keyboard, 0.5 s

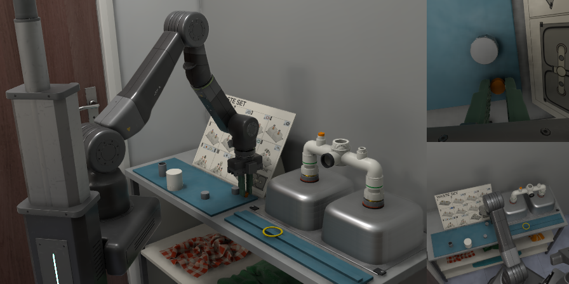R 72 750 1659, -1 100 0, 85 1 53, 17. Base. Camera 781, -2 33 95, 100 5 0

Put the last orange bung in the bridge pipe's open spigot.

> d3 r27 s2 e2 x9
